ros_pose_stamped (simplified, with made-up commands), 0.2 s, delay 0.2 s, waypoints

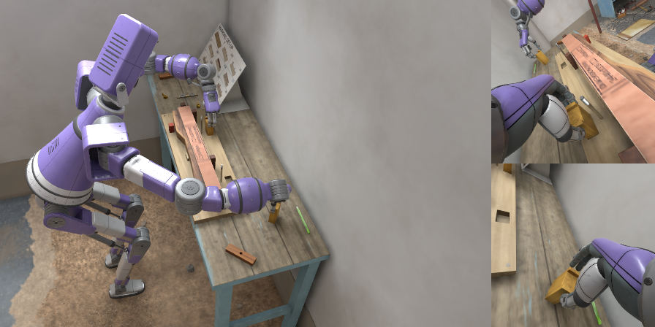R 628 -383 875, 0 0 -100, 64 76 0, 56, tips 15 12 124, 23 83 125, 6 84 125, -10 40 66. L 514 153 872, 0 0 -100, -1 100 0, 42, tips 15 -18 124, 24 -75 126, 6 -75 125, -10 -42 56. Base. Camera 109 -1254 2107, 28 64 -72, 94 -33 7
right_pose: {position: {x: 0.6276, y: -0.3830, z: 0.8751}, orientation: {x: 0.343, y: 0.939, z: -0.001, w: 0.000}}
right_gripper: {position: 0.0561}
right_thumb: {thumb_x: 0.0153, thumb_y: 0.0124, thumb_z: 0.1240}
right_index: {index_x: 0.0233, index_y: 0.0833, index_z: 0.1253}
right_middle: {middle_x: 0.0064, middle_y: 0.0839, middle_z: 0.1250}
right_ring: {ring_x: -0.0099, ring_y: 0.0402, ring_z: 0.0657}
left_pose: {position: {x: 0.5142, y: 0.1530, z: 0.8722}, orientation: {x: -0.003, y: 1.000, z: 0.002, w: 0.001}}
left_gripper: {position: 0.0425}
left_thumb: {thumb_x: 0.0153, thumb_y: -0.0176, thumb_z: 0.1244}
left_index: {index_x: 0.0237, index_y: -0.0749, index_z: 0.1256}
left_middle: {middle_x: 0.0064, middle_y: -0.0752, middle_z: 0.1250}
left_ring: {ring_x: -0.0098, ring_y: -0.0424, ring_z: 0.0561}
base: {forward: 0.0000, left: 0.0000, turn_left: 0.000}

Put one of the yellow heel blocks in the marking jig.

right_pose: {position: {x: 0.6277, y: -0.3829, z: 0.8661}, orientation: {x: 0.344, y: 0.939, z: 0.000, w: 0.001}}
right_gripper: {position: 0.0568}
right_thumb: {thumb_x: 0.0148, thumb_y: 0.0124, thumb_z: 0.1240}
right_index: {index_x: 0.0234, index_y: 0.0816, index_z: 0.1252}
right_middle: {middle_x: 0.0064, middle_y: 0.0815, middle_z: 0.1249}
right_ring: {ring_x: -0.0099, ring_y: 0.0402, ring_z: 0.0660}
left_pose: {position: {x: 0.5143, y: 0.1530, z: 0.8718}, orientation: {x: -0.005, y: 1.000, z: 0.001, w: 0.003}}
left_gripper: {position: 0.0288}
left_thumb: {thumb_x: 0.0168, thumb_y: -0.0356, thumb_z: 0.1208}
left_index: {index_x: 0.0226, index_y: -0.0658, index_z: 0.1240}
left_middle: {middle_x: 0.0062, middle_y: -0.0666, middle_z: 0.1230}
left_ring: {ring_x: -0.0098, ring_y: -0.0416, ring_z: 0.0566}
